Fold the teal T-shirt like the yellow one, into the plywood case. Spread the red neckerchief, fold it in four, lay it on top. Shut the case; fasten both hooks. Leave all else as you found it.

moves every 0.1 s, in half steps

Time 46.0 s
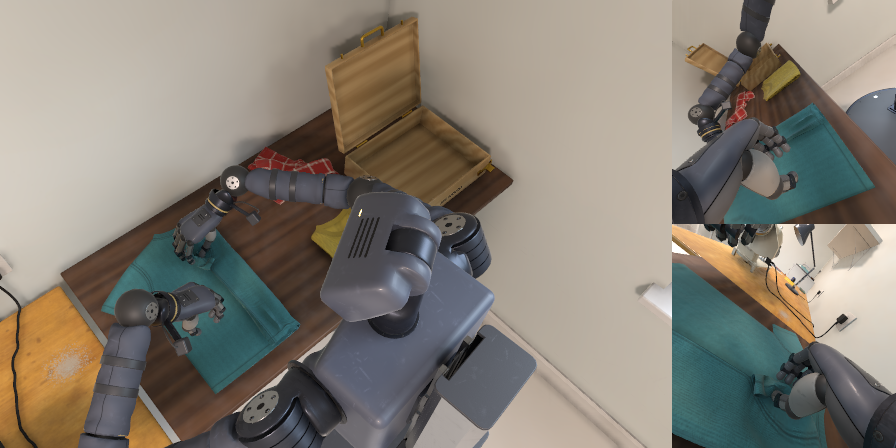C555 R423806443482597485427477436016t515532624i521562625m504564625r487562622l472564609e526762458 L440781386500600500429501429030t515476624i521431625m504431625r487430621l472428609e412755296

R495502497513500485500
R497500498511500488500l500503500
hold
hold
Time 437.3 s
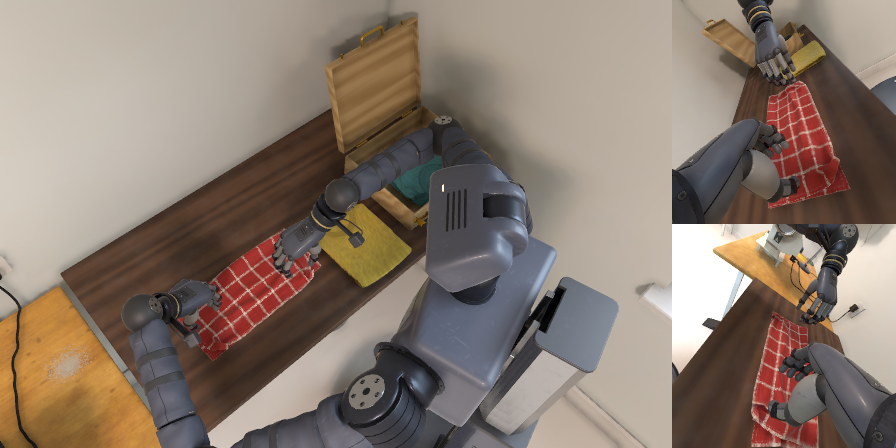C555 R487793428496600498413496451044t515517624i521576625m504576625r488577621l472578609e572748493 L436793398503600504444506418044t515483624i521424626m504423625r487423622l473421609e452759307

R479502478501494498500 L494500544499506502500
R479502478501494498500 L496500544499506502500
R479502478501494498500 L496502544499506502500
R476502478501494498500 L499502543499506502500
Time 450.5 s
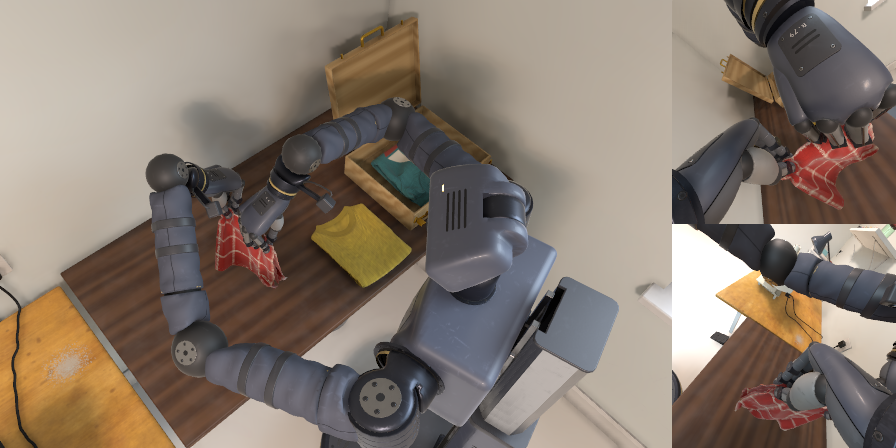C555 R472747414500600500421500439000t513538625i521550625m504549627r488547622l472549609e540727485 L452747436500600500430500429000t516461625i521448626m504452625r487453622l472451609e448733353

L505488503
hold
R501500498
hold
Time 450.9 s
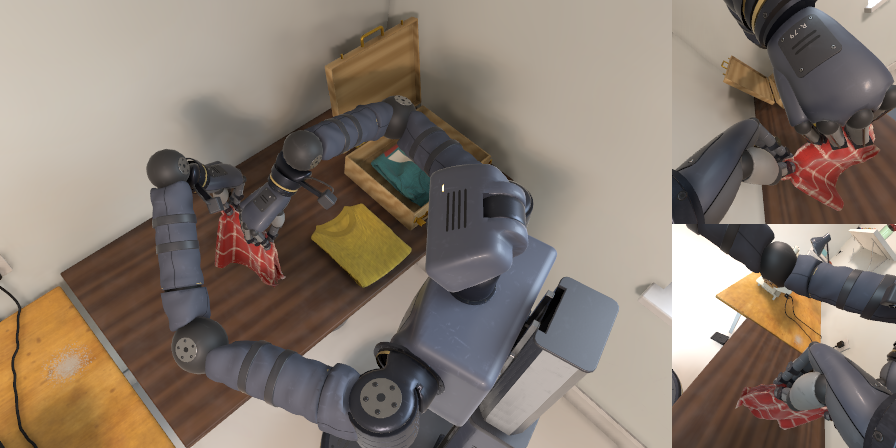C555 R472745415500600500421500439000t513538625i521550625m504549627r488547622l472549609e540726486 L452745436500600500430500429000t516461625i521448626m504452625r487453622l472451609e448732354

hold
R500500500
hold
hold
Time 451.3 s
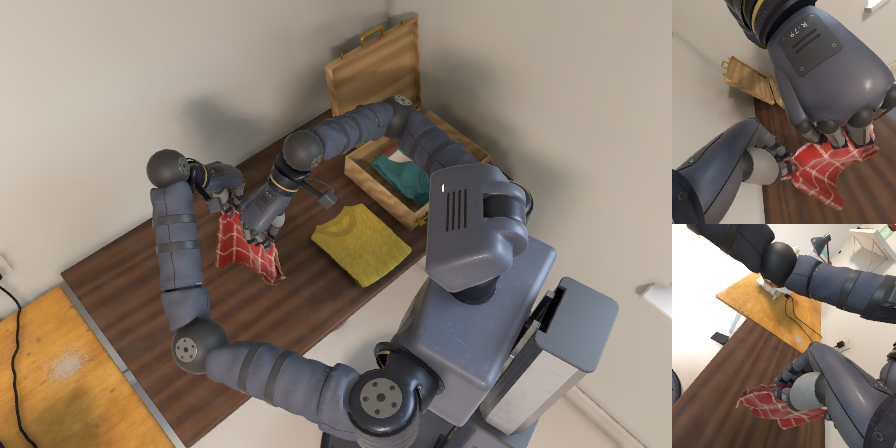C555 R472745415500600500421500439000t513538625i521550625m504549627r488547622l472549609e540726486 L452745436500600500430500429000t516461625i521448626m504452625r487453622l472451609e448732354

hold
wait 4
B500500499
B500500492
B500500480
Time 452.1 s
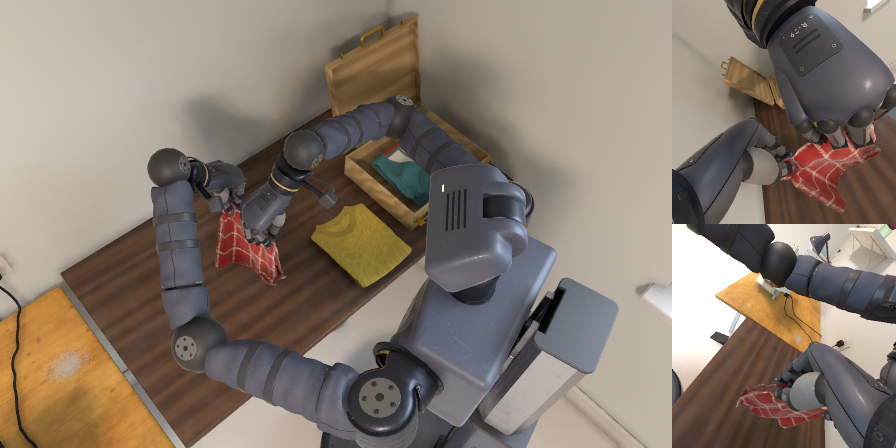C555 R473745416500600500420500440000t513538625i521550625m504549627r488547622l472549609e541726486 L453745438500600500429500430000t516461625i521448626m504452625r487453622l472451609e448732355

B500500465
R504500505 L504500505 B500500451
B500500441
B500500434
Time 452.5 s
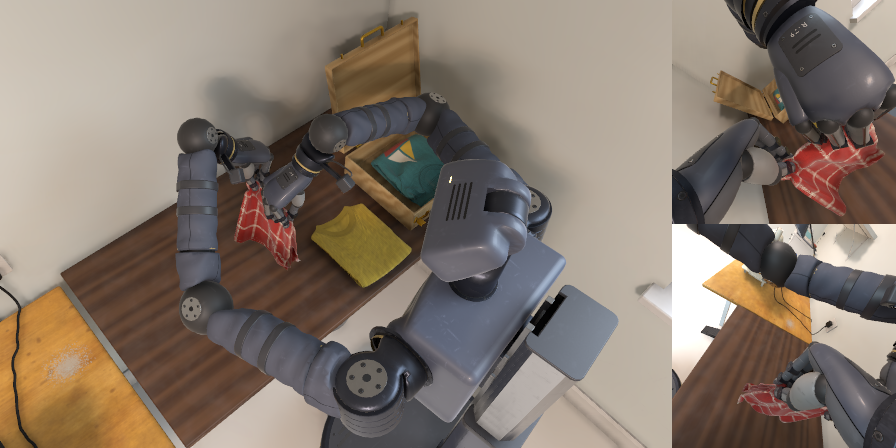C555 R483746431500600500411500454000t513538625i521550625m504549627r488547622l472549609e559726489 L467746456500600500419500442000t516461625i521448626m504452625r487453622l472451609e449732371

B500500430
R501498498 L501498498 B500500428
B500500431
B500500436
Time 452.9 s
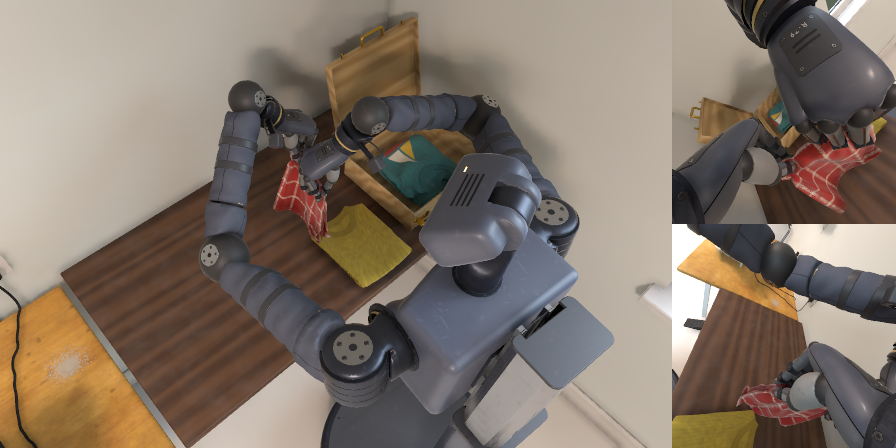C555 R500745448500600500404500474000t513538625i521550625m504549627r488547622l472549609e587726488 L491745475500600500408500460000t516461625i521448626m504452625r487453622l472451609e454732397

B500500444
B500500454
B500500467
R497500498 L497500498 B500500481
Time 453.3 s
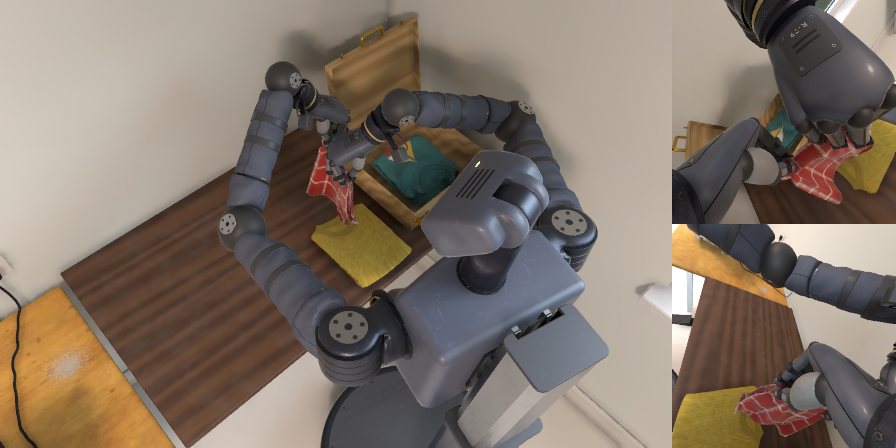C555 R512745456500600500401500486000t513538625i521550625m504549627r488547622l472549609e605726484 L506745484500600500404500473000t516461625i521448626m504452625r487453622l472451609e461732413

hold
L495500497
R497500498 L497500498
hold
